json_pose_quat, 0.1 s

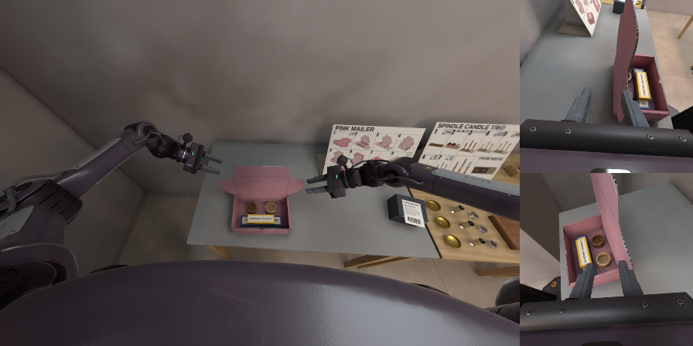R 464 -170 235, 9 79 -61, 98 -17 -8, 35. L 529 196 247, 3 -84 -55, -100 -4 1, 43. Base. Camera 127 4 815, 55 3 -83, 5 -100 0
{"right": {"position": [0.464, -0.170, 0.235], "rotation": [0.309, -0.698, -0.563, -0.316], "gripper": 0.035}, "left": {"position": [0.529, 0.196, 0.247], "rotation": [0.332, 0.637, -0.607, 0.341], "gripper": 0.043}, "base": [0.000, 0.000, 0.000]}

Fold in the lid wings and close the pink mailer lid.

{"right": {"position": [0.491, -0.166, 0.236], "rotation": [0.336, -0.641, -0.609, -0.326]}, "left": {"rotation": [0.332, 0.636, -0.607, 0.342]}}
